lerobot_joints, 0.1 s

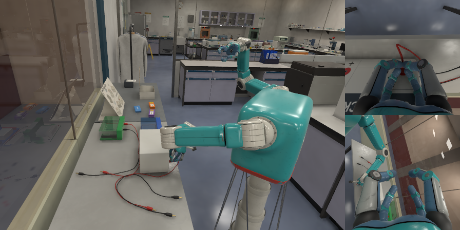R joints 71 52 0 115 114 -71 77, 339 -122 651, 13 97 -21, 95 -6 32, 39, tips 0 -27 123, 26 0 123, 0 26 123, -26 0 123. L joints 70 30 -88 95 56 -84 82, 456 133 59, 25 23 -94, -97 7 -24, 9, tips 0 9 120, 9 0 120, 0 -14 122, -15 0 122. Torso joints 563. Base. Camera -105 1005 813, 51 -76 -41, -82 -57 5
{"right_j1.pos": 70.9, "right_j2.pos": 51.9, "right_j3.pos": -0.2, "right_j4.pos": 114.9, "right_j5.pos": 113.9, "right_j6.pos": -71.4, "right_j7.pos": 76.8, "right_grip.pos": 31, "right_thumb_x.pos": 0.0, "right_thumb_y.pos": -26.6, "right_thumb_z.pos": 122.9, "right_index_x.pos": 26.1, "right_index_y.pos": 0.0, "right_index_z.pos": 123.1, "right_middle_x.pos": 0.0, "right_middle_y.pos": 26.1, "right_middle_z.pos": 123.1, "right_ring_x.pos": -26.1, "right_ring_y.pos": 0.0, "right_ring_z.pos": 123.1, "left_j1.pos": 70.4, "left_j2.pos": 30.0, "left_j3.pos": -87.8, "left_j4.pos": 94.8, "left_j5.pos": 56.5, "left_j6.pos": -83.9, "left_j7.pos": 82.2, "left_grip.pos": 8, "left_thumb_x.pos": 0.0, "left_thumb_y.pos": 9.0, "left_thumb_z.pos": 119.6, "left_index_x.pos": 8.6, "left_index_y.pos": 0.0, "left_index_z.pos": 120.4, "left_middle_x.pos": 0.0, "left_middle_y.pos": -13.9, "left_middle_z.pos": 121.8, "left_ring_x.pos": -14.5, "left_ring_y.pos": 0.0, "left_ring_z.pos": 121.6, "t1.pos": 563.0, "forward.pos": 0.0, "left.pos": 0.0, "turn_left.pos": 0.0}

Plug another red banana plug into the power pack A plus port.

{"right_j1.pos": 70.9, "right_j2.pos": 51.9, "right_j3.pos": -0.2, "right_j4.pos": 114.9, "right_j5.pos": 113.9, "right_j6.pos": -71.4, "right_j7.pos": 76.8, "right_grip.pos": 32, "right_thumb_x.pos": 0.0, "right_thumb_y.pos": -26.8, "right_thumb_z.pos": 122.9, "right_index_x.pos": 26.8, "right_index_y.pos": 0.0, "right_index_z.pos": 123.3, "right_middle_x.pos": 0.0, "right_middle_y.pos": 26.8, "right_middle_z.pos": 123.3, "right_ring_x.pos": -26.9, "right_ring_y.pos": 0.0, "right_ring_z.pos": 123.3, "left_j1.pos": 70.6, "left_j2.pos": 30.0, "left_j3.pos": -87.5, "left_j4.pos": 95.6, "left_j5.pos": 56.7, "left_j6.pos": -84.6, "left_j7.pos": 82.7, "left_grip.pos": 32, "left_thumb_x.pos": 0.0, "left_thumb_y.pos": 28.0, "left_thumb_z.pos": 123.1, "left_index_x.pos": 28.1, "left_index_y.pos": 0.0, "left_index_z.pos": 123.1, "left_middle_x.pos": 0.0, "left_middle_y.pos": -28.1, "left_middle_z.pos": 123.3, "left_ring_x.pos": -28.1, "left_ring_y.pos": 0.0, "left_ring_z.pos": 123.1, "t1.pos": 563.0, "forward.pos": 0.0, "left.pos": 0.0, "turn_left.pos": 0.0}
